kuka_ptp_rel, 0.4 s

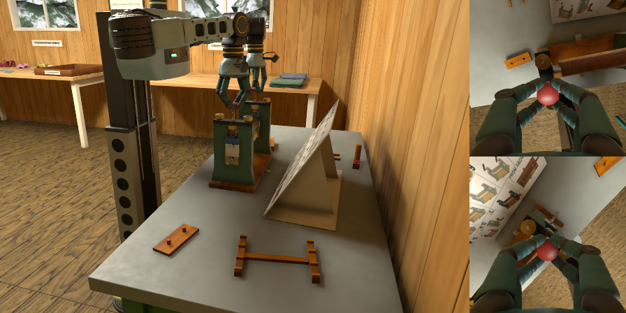R joints 85 59 -81 124 -90 96 26, 393 -196 277, 2 -2 -100, -78 -63 0, 6, tips 19 -11 131, 19 12 130, -19 13 131, -19 -13 130. L joints 89 40 -85 120 -90 94 -21, 389 104 275, 3 0 -100, -19 -98 0, 8, tips 19 12 130, 19 -12 130, -19 -12 130, -19 12 130. Torso joints 766. Base. Camera 681 -1135 481, -27 89 -36, 96 29 1

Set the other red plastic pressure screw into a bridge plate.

R: PTP_REL {A1 0.27, A2 -0.60, A3 -0.23, A4 -1.23, A5 1.27, A6 0.53, A7 50.34}
R: GRIP(0.0)
L: PTP_REL {A1 -0.63, A2 0.83, A3 0.68, A4 -0.62, A5 1.22, A6 -0.39, A7 -51.95}
L: GRIP(0.0)
L: SET_thumb({thumb_x -0.3, thumb_y -0.3, thumb_z -0.9})
